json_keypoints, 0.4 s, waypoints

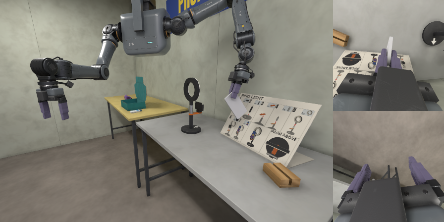R 610 -198 242, 0 0 -100, 0 -100 0, 94. L 247 567 285, 17 -26 -95, -87 -50 -2, 12. Base. Camera 1092 451 417, -93 -27 -25, -27 96 -3
{"right": {"points": [610.2, -198.1, 362.1, 610.1, -141.1, 242.2, 610.1, -255.1, 242.1]}, "left": {"points": [227.1, 597.9, 398.8, 233.4, 559.1, 284.3, 260.7, 574.9, 284.8]}, "base": [0.0, 0.0, 0.000]}

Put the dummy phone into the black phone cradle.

{"right": {"points": [610.2, -198.1, 362.2, 610.2, -141.1, 242.2, 610.2, -255.1, 242.2]}, "left": {"points": [165.5, 548.8, 424.5, 132.3, 498.5, 320.2, 152.2, 496.4, 316.9]}, "base": [0.0, 0.3, 0.000]}
